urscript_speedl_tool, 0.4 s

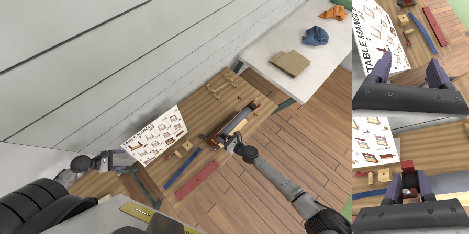R 284 765 164, -55 53 64, 75 -1 66, 31. L -279 692 31, 81 57 14, 17 0 -98, 70. Base. Camera 1002, 0 93 36, 100 0 0

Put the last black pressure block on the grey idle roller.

speedl(in_tool([-0.026, 0.001, 0.016, 0.00, 0.00, 0.00]), a=5) # right
rq_move(186) # right
speedl(in_tool([0.000, 0.000, 0.000, 0.00, 0.00, 0.00]), a=5) # left
rq_move(66) # left
set_base([0.000, 0.000, 0.000])
